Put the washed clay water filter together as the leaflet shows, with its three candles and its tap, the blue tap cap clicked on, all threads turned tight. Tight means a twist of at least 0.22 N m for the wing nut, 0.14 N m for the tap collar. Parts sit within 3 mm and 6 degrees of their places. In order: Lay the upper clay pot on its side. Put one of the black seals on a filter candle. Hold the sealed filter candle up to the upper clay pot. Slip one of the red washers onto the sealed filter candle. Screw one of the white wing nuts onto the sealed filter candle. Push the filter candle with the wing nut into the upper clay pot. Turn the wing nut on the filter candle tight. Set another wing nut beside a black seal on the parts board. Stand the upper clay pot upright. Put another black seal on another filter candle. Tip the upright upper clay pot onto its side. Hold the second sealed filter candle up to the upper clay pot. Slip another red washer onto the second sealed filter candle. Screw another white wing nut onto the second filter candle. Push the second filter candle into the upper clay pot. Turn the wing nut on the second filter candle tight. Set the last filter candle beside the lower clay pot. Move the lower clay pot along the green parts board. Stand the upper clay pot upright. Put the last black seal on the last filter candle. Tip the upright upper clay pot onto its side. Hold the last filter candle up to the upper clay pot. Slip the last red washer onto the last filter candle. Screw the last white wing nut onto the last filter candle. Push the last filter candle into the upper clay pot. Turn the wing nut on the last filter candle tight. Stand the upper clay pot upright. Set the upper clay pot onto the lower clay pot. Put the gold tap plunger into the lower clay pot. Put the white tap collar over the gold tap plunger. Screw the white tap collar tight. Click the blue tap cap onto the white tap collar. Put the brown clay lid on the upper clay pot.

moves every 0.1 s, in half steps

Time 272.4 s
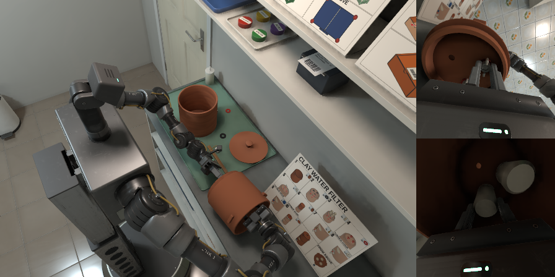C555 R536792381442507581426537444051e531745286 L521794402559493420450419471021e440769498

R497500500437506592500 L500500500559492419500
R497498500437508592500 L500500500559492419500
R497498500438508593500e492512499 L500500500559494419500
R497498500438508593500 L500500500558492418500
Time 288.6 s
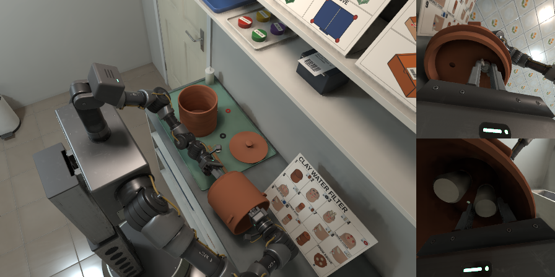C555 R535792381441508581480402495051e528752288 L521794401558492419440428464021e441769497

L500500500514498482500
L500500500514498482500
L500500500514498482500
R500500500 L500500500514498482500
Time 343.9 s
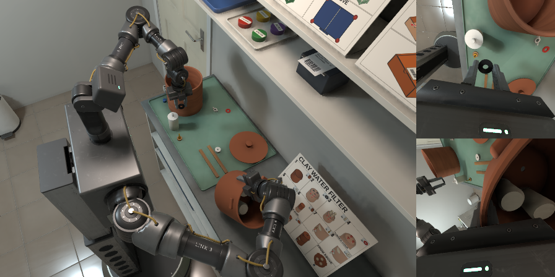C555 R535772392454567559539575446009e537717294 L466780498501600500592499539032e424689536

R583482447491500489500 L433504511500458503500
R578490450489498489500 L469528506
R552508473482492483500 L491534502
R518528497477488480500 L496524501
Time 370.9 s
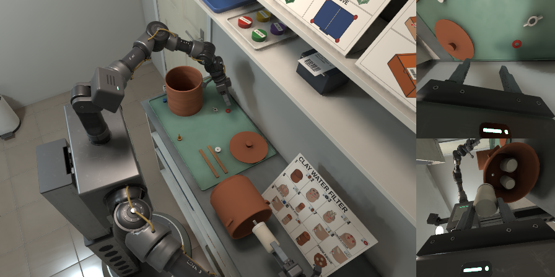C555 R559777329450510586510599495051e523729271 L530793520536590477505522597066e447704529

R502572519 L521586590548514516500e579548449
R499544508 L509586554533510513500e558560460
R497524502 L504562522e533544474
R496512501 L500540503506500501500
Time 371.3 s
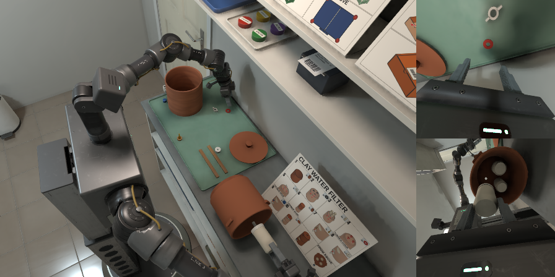C555 R560788332451507587503600494051e524738277 L533809533527596496511501599066e459714521

L499524498
L499514498
hold
R500500500501500502500
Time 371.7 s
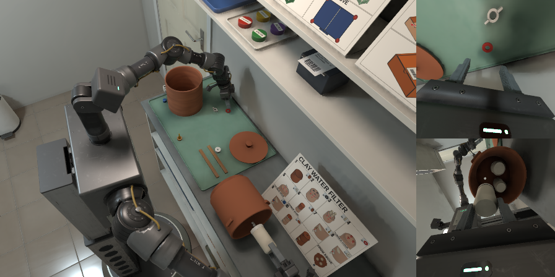C555 R559789332451507587503600494051e524738277 L533812532527596497511500599066e459716521

hold
hold
hold
R495498519 L500528500500500500473
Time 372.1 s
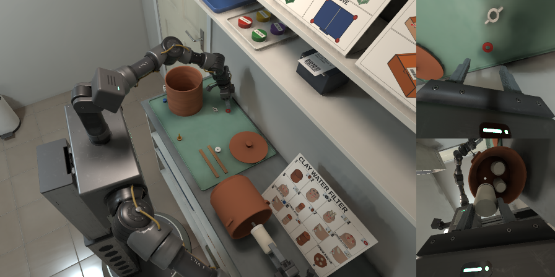C555 R559789332451507587503600494051e524738277 L533812532527596497511500599066e459716521

R489500539 L500556500
R482502562501498502500 L500570500
R476502577 L500562503
R461504590 L500548500
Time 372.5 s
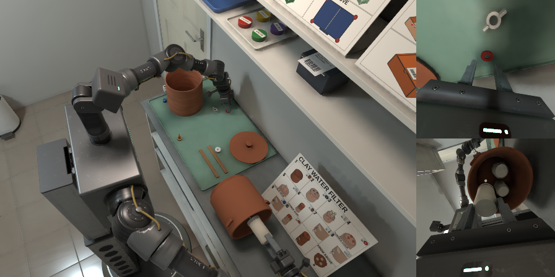C555 R556789343451506587502600494051e524738277 L533824532527596497511500599039e462725518

R449504597502500499500 L497534500
R442506598 L497518500
R447504591
R459504572
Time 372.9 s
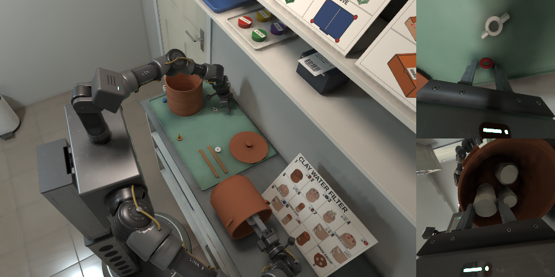C555 R545791362450506587503600495051e524740277 L532828532527596497511500599039e462728516

R472502549
R483502531
R489500519
hold
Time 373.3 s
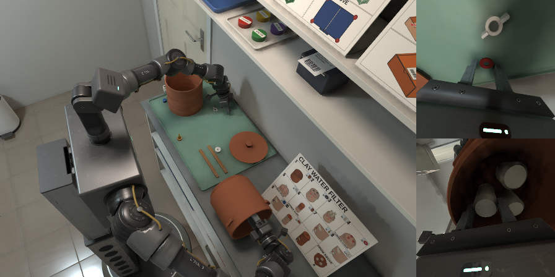C555 R541791369451506587503600495051e524741278 L532828532527596497511500599039e462728516

hold
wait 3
R500500500
R500502500
hold
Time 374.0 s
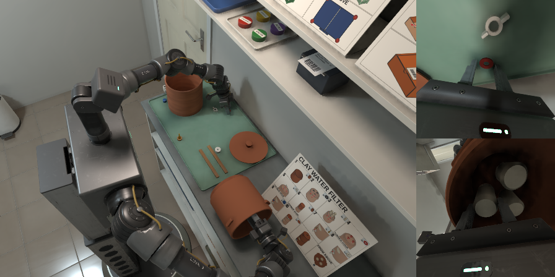C555 R541792369451506587503600495051e524741278 L532828532527596497511500599039e462728516

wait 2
R500498503
R498498507
R496498508
R495500506
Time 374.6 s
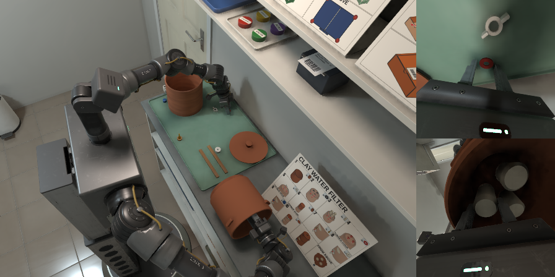C555 R541792370451506587503600495051e524741278 L532828532527596497511500599039e462728516

R496500505
hold
R496498505
R496498508
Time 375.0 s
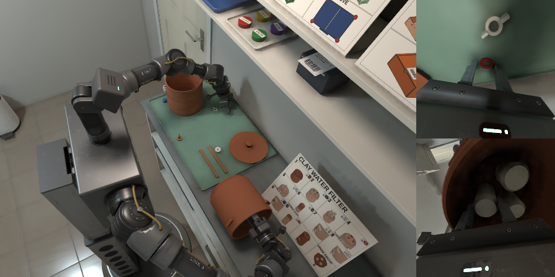C555 R540792371451506587503600495051e524742279 L532828532527596497511500599039e462728516

R495500509
R493500510
R493500510
R493498510
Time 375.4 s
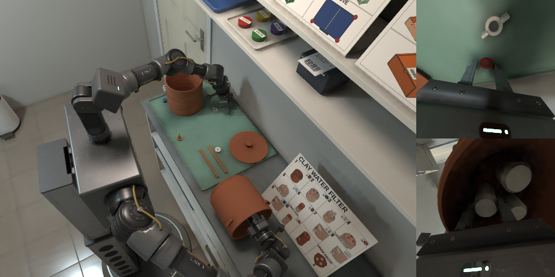C555 R539792373451506587503600495051e524742279 L532828532527596497511500599039e462728516

R495498509
R495500509
R493500510
R494500512
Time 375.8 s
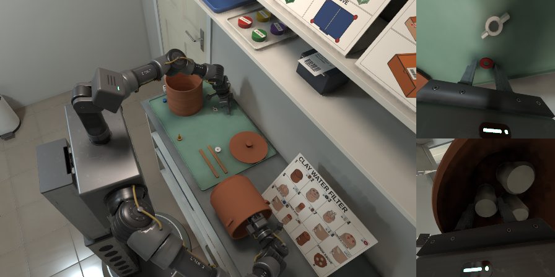C555 R538792375451506587503600495051e524743279 L532828532527596497511500599039e462728516

R495498509
R500498500 L500500500
hold
hold
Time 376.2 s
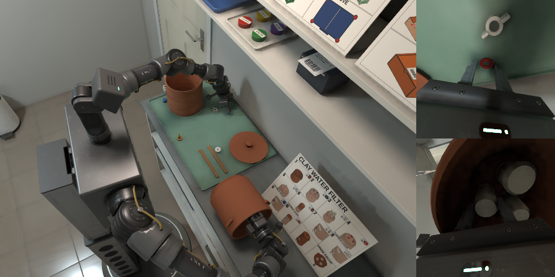C555 R538792375451506587503600495051e524743280 L532828532527596497511500599039e462728516

R498500501
hold
hold
L500500500500500500487
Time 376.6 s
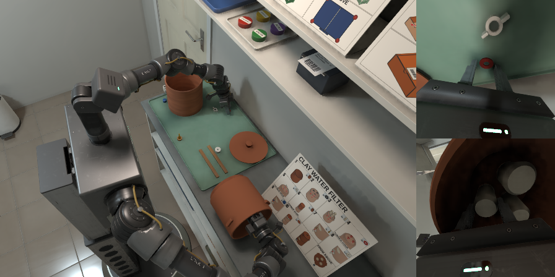C555 R538792375451506587503600495051e524743280 L532828532527596497511500599039e462728516

hold
hold
hold
R498498501502500499500 L498496501500500500495
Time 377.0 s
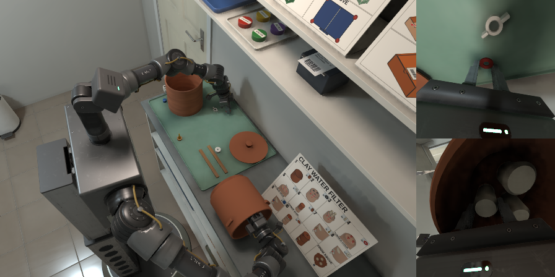C555 R538792376451506587503600495051e524743280 L533828532527596497511500599029e462728516

R498498501510498480500 L500472500
R498498501523496457500 L499444496499496498500
R498498501537494436500 L499428466492488496500
R497498500544494426500 L495432428484478492500
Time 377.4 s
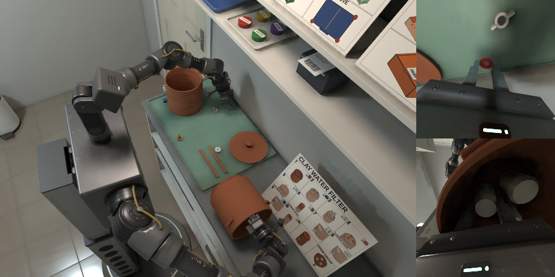C555 R538792376450506587534593513051e525742280 L533818528529596496505503600029e459722520

R498496501545494420500 L494444396475472487500e447476543
R498498501545494417500 L491456380469470483500e445490540
R498498501546494419500 L488468373465470481500e446508534
R498498501546494419500 L486472367459470479500e448528530
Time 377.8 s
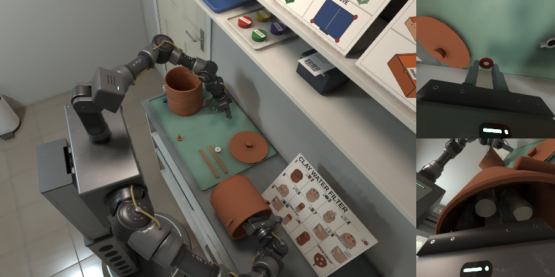C555 R538792376451507587576551540051e526739281 L531809504543589484486524596029e449719528

R498498501546494419500 L482472365455472477500e444538528
R498498501546494419500 L477472369450474478500e443548524
R497498500547494416500 L472472365445476477500e443558518
R498498501545494417500 L469474368442478477500e447566510
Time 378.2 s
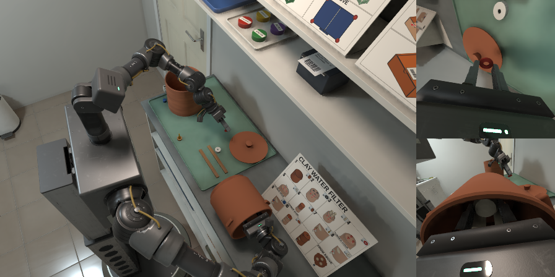C555 R537792375451507587586488550051e528738283 L527803477560572466476557579029e438728533

R498500501546494419500 L467474369437482478500
R500500500546492419500 L463474370433486478500
R500500500542494427500 L460478369430490481500
R498498501534496439500 L461482371427494483500e468604469
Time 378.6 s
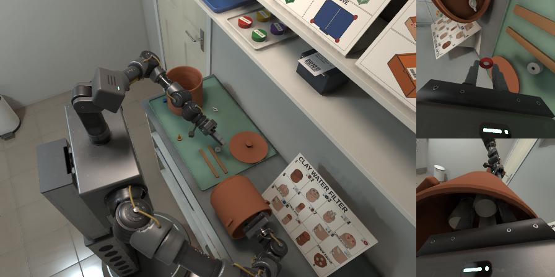C555 R537792375451506587562433540051e529737285 L520798451572543445480588543029e429744531

R498498501522498463500 L463486370426498486500e482608453
R498498501509498485500 L469488368426502489500e492614438
L484492368430506491500e510612421
L502496378440508494500e525602410
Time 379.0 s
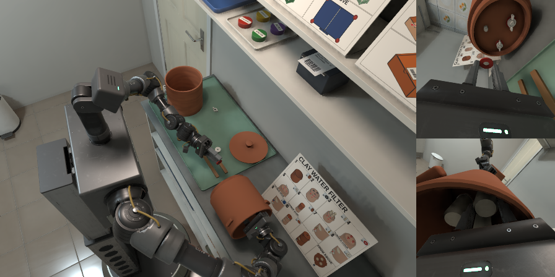C555 R537792375450507587554424537051e530736286 L516796425573507432487599497029e428765520

L512498405462506496500e531570426
L516498439
L514498466497500500500
R498498501502500499500 L510500480
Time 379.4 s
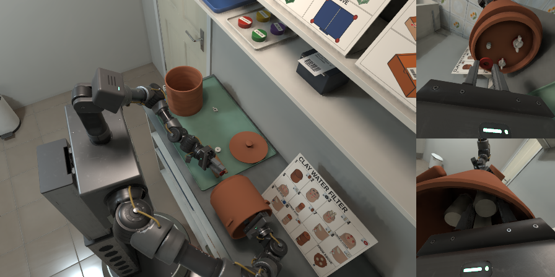C555 R537792375450506587554424536051e530736286 L520795413571498430488598485029e433775509

hold
hold
hold
hold
L500498500
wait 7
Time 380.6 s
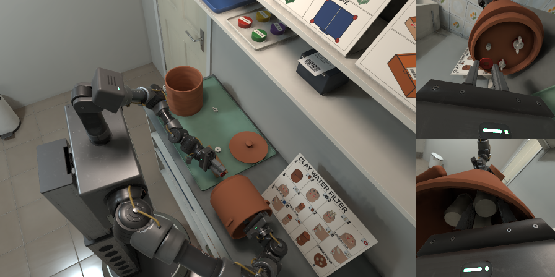C555 R537792375450506587553424536051e530736286 L520795412571498430488598486029e434775508

L509498473
L520496447500502500500
R498498501 L524496439
R498498501501500502500 L521496456e530508467
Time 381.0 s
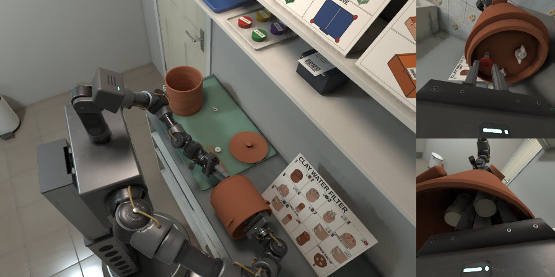C555 R537792375450506587553424536051e530736286 L524795403571498429488598486029e439778502

L510498477e519502483
hold
hold
hold
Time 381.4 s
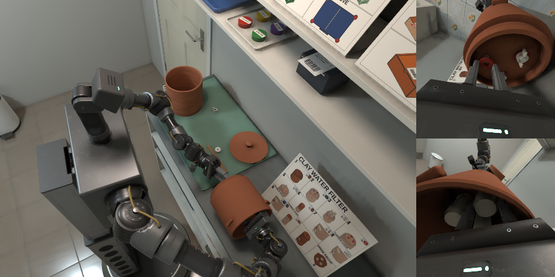C555 R537792375451507587554424536051e530736286 L525795402571498429488598486029e441778500

hold
L500500497
hold
L501498494
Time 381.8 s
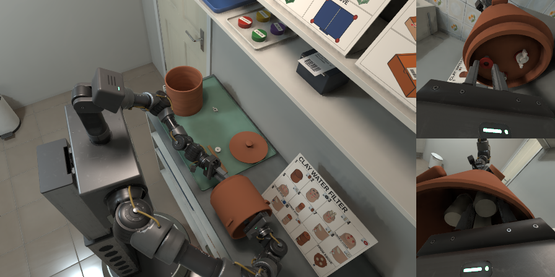C555 R537792375450506587554424536051e530736286 L525795401571498429488598486029e441778500

L502498496
L502500496
L502500499499500498500
L503500498
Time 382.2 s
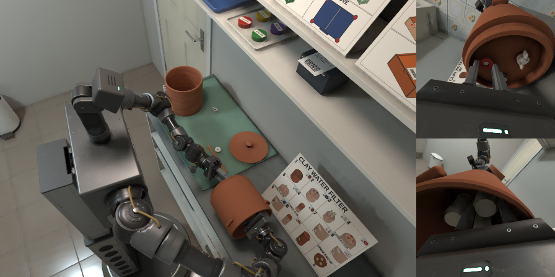C555 R537792375450506587554424536051e530736286 L526795400571497429489598485029e442779499

L504498495
L504498492
L503498490
L503498490
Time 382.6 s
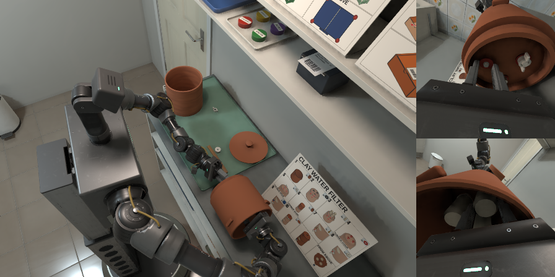C555 R537792375450506587554424536051e530736286 L526794399571497429489598485029e443779498

L504498492
L504500492
L504500492
L502498493
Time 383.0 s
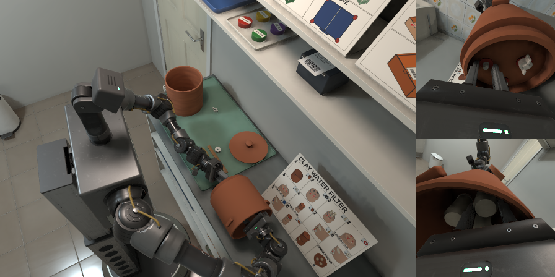C555 R537792375451507587554424536051e530736286 L527794397571497429489598485029e444780496

L498500501
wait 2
L500498500
R498498501
hold
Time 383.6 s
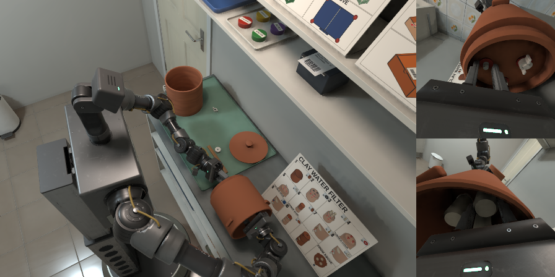C555 R537792375451506587554424536051e530736286 L527794397571497429489598485029e444780496

L498500501500500500510
L498500501500500500509
hold
hold
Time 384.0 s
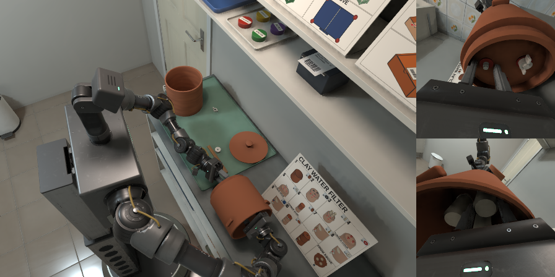C555 R537792375450506587554424536051e530736286 L527794397571497429489598485038e443780496

hold
L481500517
L460500540
L437498569510500493500
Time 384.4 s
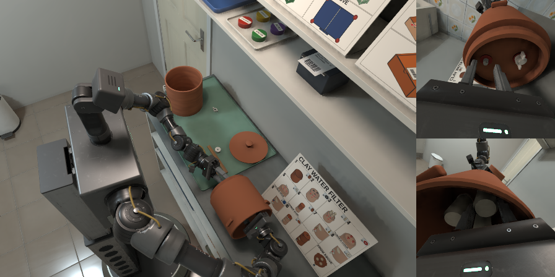C555 R537792375450506587554424536051e530737286 L522794402571498430489598486038e440779500

R498498501 L421492588521500479500e432466582
L419478598536498465500e428450590
L427464602546496455500e428438590
L443448597558498448500
